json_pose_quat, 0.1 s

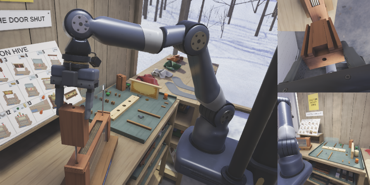R 407 466 353, -9 24 -97, -94 -33 1, 66. Base. Camera 80 797 639, 36 -83 -43, -89 -44 9
{"arm": {"position": [0.407, 0.466, 0.353], "rotation": [0.073, -0.810, 0.572, 0.108], "gripper": 0.066}, "base": [0.000, 0.000, 0.000]}

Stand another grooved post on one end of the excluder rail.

{"arm": {"position": [0.407, 0.465, 0.314], "rotation": [0.073, -0.809, 0.572, 0.108], "gripper": 0.056}}
